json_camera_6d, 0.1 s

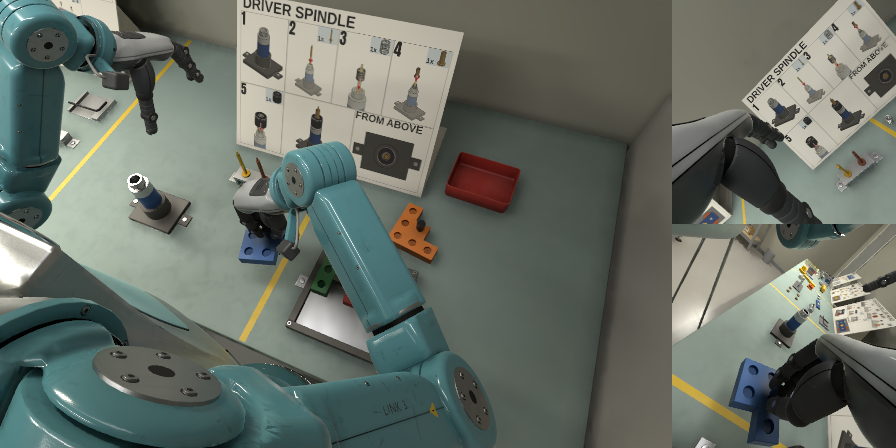R -110 10 691, 5 50 86, -88 -39 28, 6, tips 15 35 124, 24 58 126, 6 56 124. L -249 -191 657, 8 50 86, -41 80 -43, 96, tips 15 12 123, 21 -106 124, 4 -106 125. Base. Camera 1565, -8 -50 -86
{"right": {"position": [-0.110, 0.010, 0.691], "rotation": [-0.478, 0.769, -0.424, -0.877, -0.392, 0.278], "gripper": 0.006, "thumb": [0.015, 0.035, 0.124], "index": [0.024, 0.058, 0.126], "middle": [0.006, 0.056, 0.124]}, "left": {"position": [-0.249, -0.191, 0.657], "rotation": [0.909, 0.319, -0.269, -0.410, 0.803, -0.431], "gripper": 0.096, "thumb": [0.015, 0.012, 0.123], "index": [0.021, -0.106, 0.124], "middle": [0.004, -0.106, 0.125]}, "base": [0.000, 0.000, 0.000]}

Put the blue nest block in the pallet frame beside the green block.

{"right": {"position": [-0.074, 0.041, 0.671], "rotation": [-0.569, 0.715, -0.405, -0.822, -0.475, 0.315], "gripper": 0.000, "thumb": [0.017, 0.050, 0.119], "index": [0.022, 0.049, 0.123], "middle": [0.005, 0.051, 0.122]}, "left": {"position": [-0.249, -0.191, 0.657], "rotation": [0.909, 0.320, -0.268, -0.410, 0.804, -0.431], "gripper": 0.096, "thumb": [0.015, 0.012, 0.123], "index": [0.021, -0.106, 0.124], "middle": [0.004, -0.106, 0.125]}, "base": [0.000, 0.000, 0.000]}
